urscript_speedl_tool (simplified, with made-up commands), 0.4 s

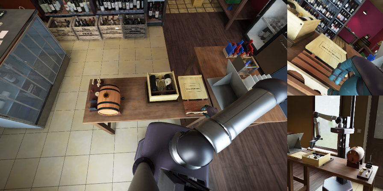R 467 877 286, -2 94 34, -5 -34 94, 15, tips 15 32 124, 24 62 126, 6 62 125, -10 40 66, -21 39 60. Base. Camera 940, 0 90 44, 100 0 0

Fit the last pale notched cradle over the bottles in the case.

speedl(in_tool([0.002, -0.003, 0.010, 0.00, 0.00, 0.00]), a=5)
rq_move(216)
set_thumb([0.000, 0.000, 0.000])
set_index([0.000, 0.000, 0.000])
set_middle([0.000, 0.000, 0.000])
set_ring([0.000, 0.000, 0.000])
set_little([0.000, 0.000, 0.000])
set_base([0.000, 0.000, 0.000])
